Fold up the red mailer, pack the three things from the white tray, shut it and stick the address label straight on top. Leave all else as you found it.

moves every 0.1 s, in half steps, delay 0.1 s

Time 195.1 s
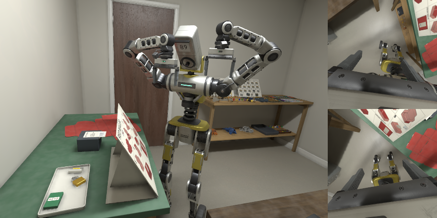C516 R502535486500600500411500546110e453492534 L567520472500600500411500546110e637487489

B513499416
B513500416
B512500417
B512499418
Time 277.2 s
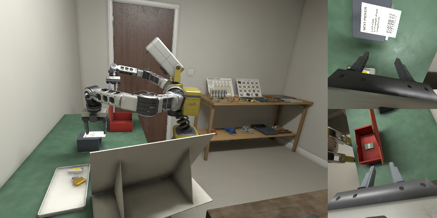C516 R403574605510584447402500481040e467540650 L420599457498599512599500515074e488548423

L469524380490502499500e492502504
L471536384488500497500
L470550390486500499500
L472558400486502499500
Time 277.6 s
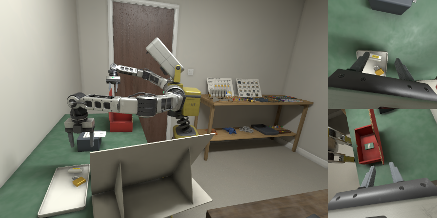C516 R403574605510584447402500481040e467540650 L413605431500600505599500514074e486549423

L484540439
L493516480
hold
L500500500498500500500
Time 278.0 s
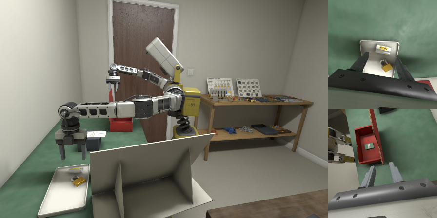C516 R403574605510584447402500481040e467540650 L410612420500600501599500513074e482552426

L500508500
L500544502
L500580504500502500500
L500576502e492524504
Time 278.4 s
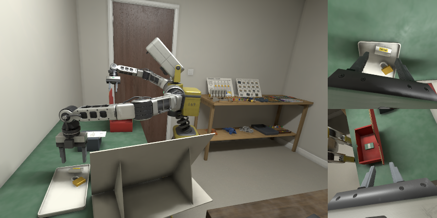C516 R403574605510584447402500481040e467540650 L411619421500600500599500513074e482553426

L500552500e494512504
L500526500
hold
hold
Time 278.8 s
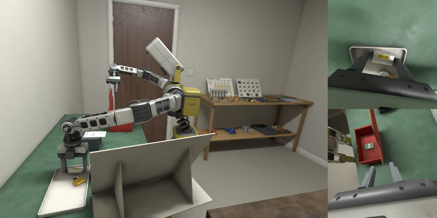C516 R403574605510584447402500481040e467540650 L410629421500600500599500513074e480557427

L500500500500500500470
hold
L500500500
hold
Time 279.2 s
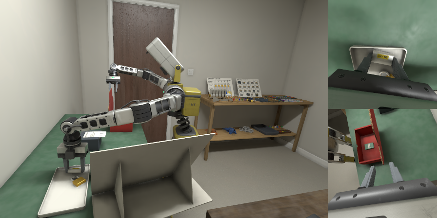C516 R403574605510584447402500481040e467540650 L410628421500600500599500513054e480557427

L500496500
L500472500
L500448500
L500436500
L500440500
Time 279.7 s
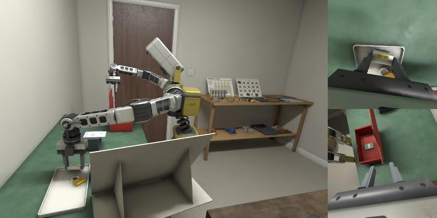C516 R403574605510584447402500481040e467540650 L410623421500600500599500512055e481555426

L500464500
L500488500
hold
hold
